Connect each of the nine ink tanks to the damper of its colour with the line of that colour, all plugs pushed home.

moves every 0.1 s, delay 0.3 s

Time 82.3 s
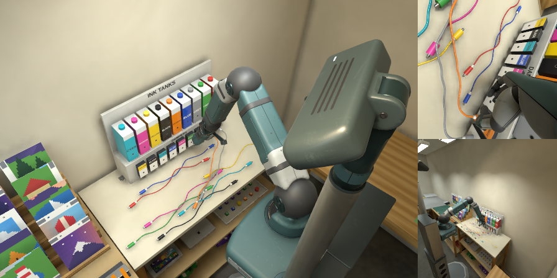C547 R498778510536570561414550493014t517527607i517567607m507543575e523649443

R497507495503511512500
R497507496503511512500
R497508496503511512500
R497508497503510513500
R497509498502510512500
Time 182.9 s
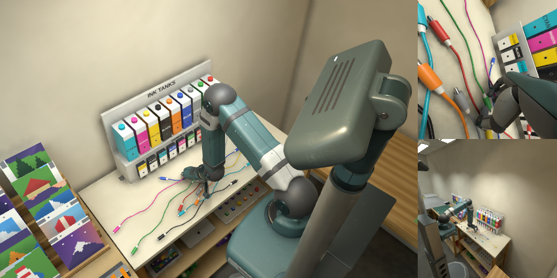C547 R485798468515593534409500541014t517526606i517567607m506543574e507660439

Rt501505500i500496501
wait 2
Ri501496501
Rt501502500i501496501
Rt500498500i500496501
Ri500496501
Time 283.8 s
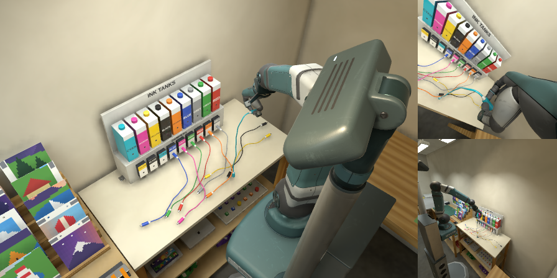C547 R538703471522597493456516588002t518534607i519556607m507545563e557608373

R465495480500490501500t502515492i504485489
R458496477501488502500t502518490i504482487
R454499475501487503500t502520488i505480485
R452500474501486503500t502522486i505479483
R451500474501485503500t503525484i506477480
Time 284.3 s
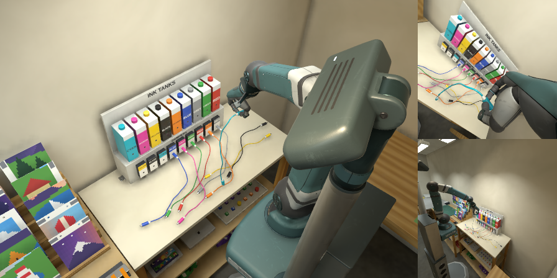C547 R524698463523597495443518580001t518535606i519556608m507545562e560608368

R451500472501486503500t503526483i506476479
R450500471501486503500t503525484
R450500471501486503500
R450500470501486504500
R449500469501487504500
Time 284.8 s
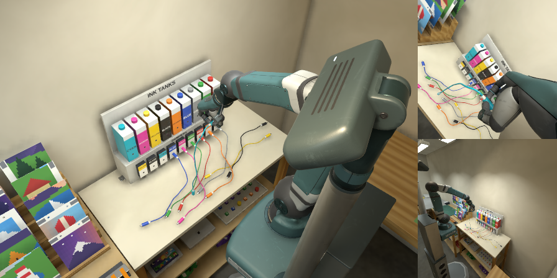C547 R500698451519598503424513563000t518536606i519556608m507545562e564608369

R450500468501487506500
R450500468502488507500
R451499467502488507500
R452500468501489506500
R458504471500491505500
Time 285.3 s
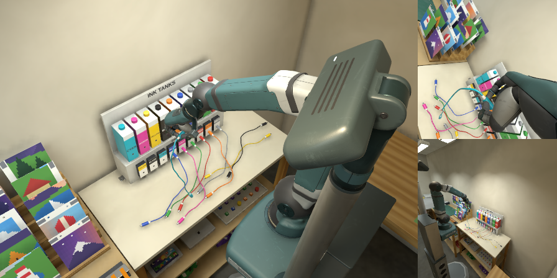C547 R474698436512599510410507542000t518536606i519556608m507545562e561608375

R466509475500493504500
R472512479500494503500
R475514481499495502500
R476516482499495502500
R478515483500496502500t502522487i505477481
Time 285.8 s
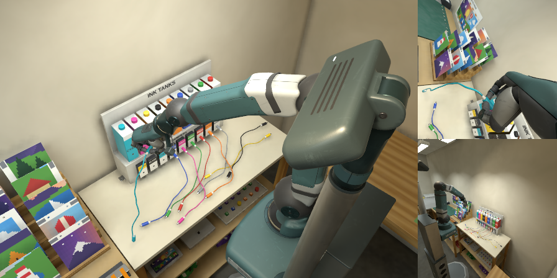C547 R451699422501599513403498525000t518536606i519556608m507545562e552608380

R487509489t502520489i505479483
R496503495500499501500
Rt501516492i504482486m500501499
Rt501512495i503485490
Rt501511495i503486490m500500499
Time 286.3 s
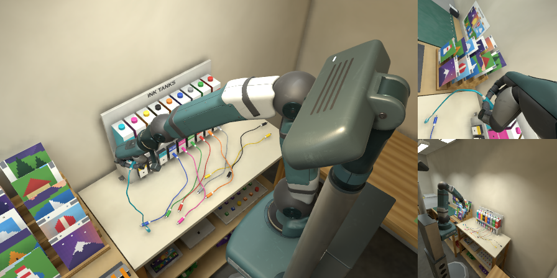C547 R440707414498599512402495517000t518536606i519556608m507545562e542609383

Rm500499500
hold
hold
hold
hold
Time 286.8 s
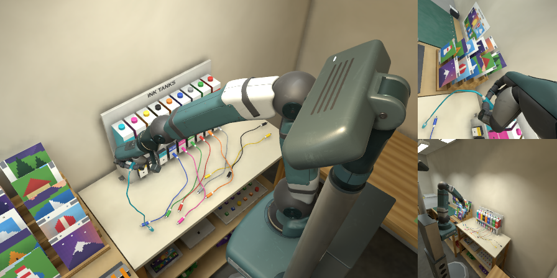C547 R440707414497599513402495517001t518535607i519556608m507545561e542609383

hold
hold
hold
hold
R497503498
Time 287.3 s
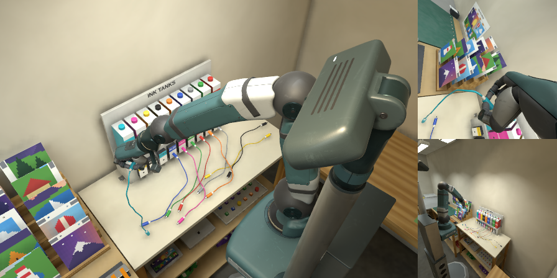C547 R440707414497599513402495517001t518535607i519556608m507545562e542609383

R493505496500499499500
R492506494500498499500
R492506494500498500500
R494507493
R494507493500498500500
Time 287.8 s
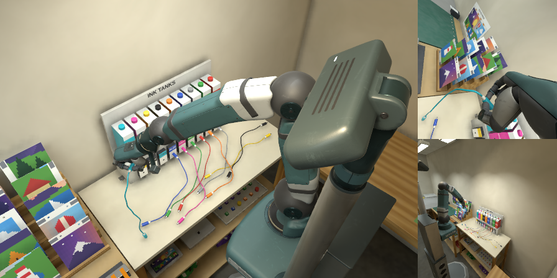C547 R438708413497599512401495516001t518535607i519556608m507545562e540609384

R493506494500498500500
R493506494
R493506493500498500500
R495506494
R504506502500501500500
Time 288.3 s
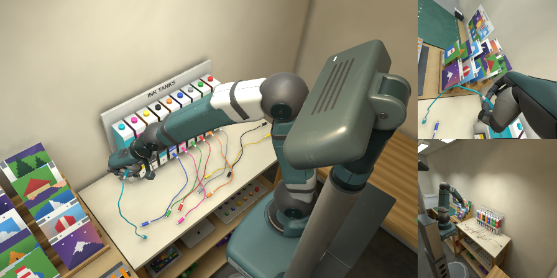C547 R434711410497599512401496512001t518535607i519556608m507545562e535610384

R515507510500503501500
R524509517500505501500
R531513521500507500500
R535517525500508499500
R538521528500509499500
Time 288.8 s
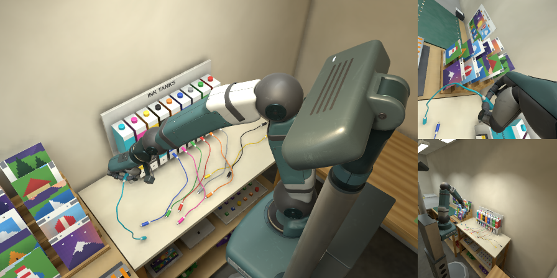C547 R435715410497599512401495513001t518535607i519556608m507545562e534611385

R539523529499510498500t501513494i503485489m500500501
R540524529499510497500t502515492i504483486
R539525529500510497500t502518490i504481484
R539526528500509496500t502521488i505479482
R539528528500509495500t503523486i506477480
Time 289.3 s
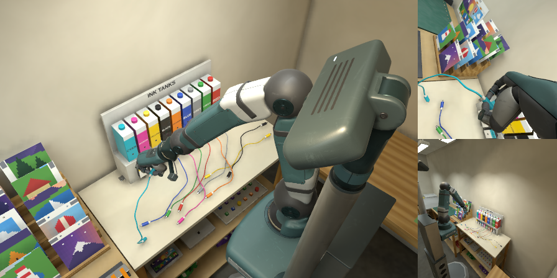C547 R454725423500599512404497528001t518535607i519556608m507545562e539610386

R538530527500509495500t503525484i506476478
R536532527500508496500
R534534526501507495500
R530538524502504495500
R526542523503501494500
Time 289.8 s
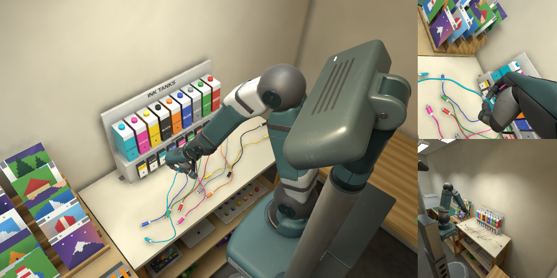C547 R475740436509599510411503545000t518535606i519556608m507545563e535612394

R520544522504496493500
R514543520505492492500
R508536516505489491500
R502528513504487491500
R497520510503486491500
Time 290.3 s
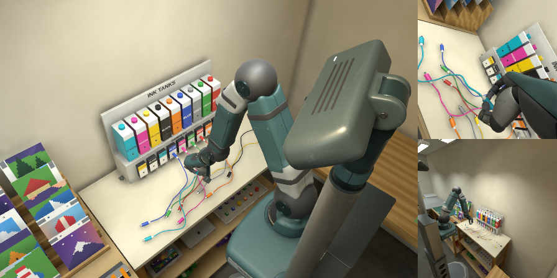C547 R490761448519597513413510548000t518535606i519556608m507545563e524622413

R492514508503485492500
R488510509502484492500t503521488i506478481m500500499
R486508510502484491500t502517491i505480484m500501498
R484507510501484492500t501513494i504483487
R483506510501485492500t501511496i504485489
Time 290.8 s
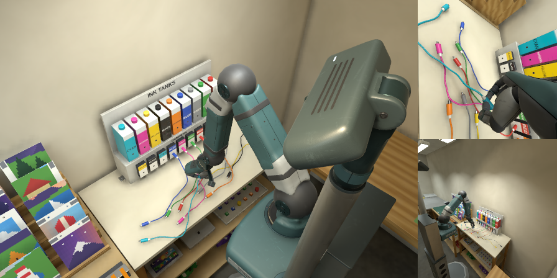C547 R491775455529593524407522529000t518535606i519556608m507545563e515633424

R483506511500485492500i503486489m500500501
R482506512500484492500t501514494i504484488
R481506512501484492500t501513494i504485488
R481505512501484493500t501516492i504483486
R481505512500484493500t502518490i505481484
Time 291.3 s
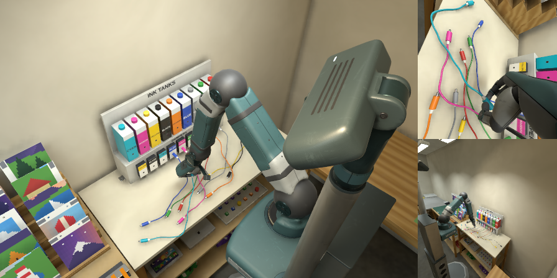C547 R483780462535586537407538499002t518535607i519556608m507546561e510639426

R480506513500484493500t502521488i505479482m500499501
R479506513500483493500t503523486i506477480
R479505513500483493500t503525485i506476478
R479506514499485494500
R480507514499486494500
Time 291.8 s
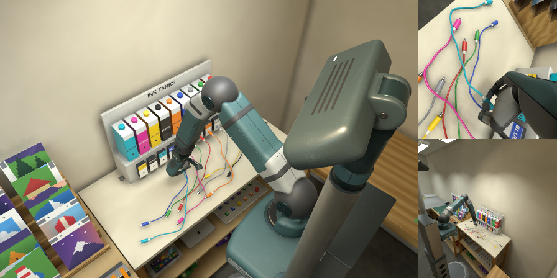C547 R472783470534581548418551472001t517535606i519556607m507546562e505646428

R483506512500488496500
R485505510500490497500
R489503507500493498500
R492502505500496498500t503522487i506477479
R496501503500498499500i506477480m500500499
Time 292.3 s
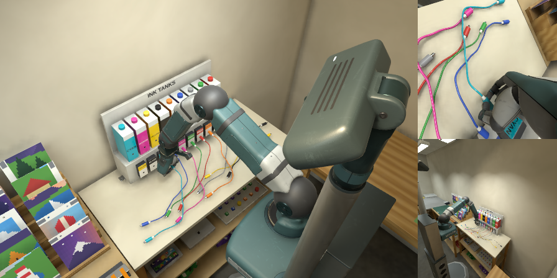C547 R461786477528578556436559451000t517535606i519556608m507545563e500655430

R499501501t502518491i505480483m500501498
Rt501514494i504483487
Rt501510496i504486489
hold
R500500500499500499500m500500501
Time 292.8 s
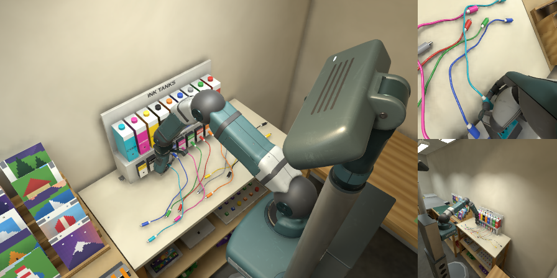C547 R457787480526578557442560445000t518535606i519556608m507545562e498659431

R500501501497501497500
R499503502494503494500
R499503502493503493500
R499502501494503493500
R499501501496502496500
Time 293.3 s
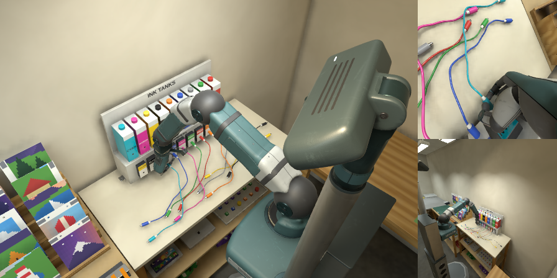C547 R457787480528578556442560445002t518534607i519556607m507546562e498660431

R497501503
R496501505
R496501505
R496500504
R498499502
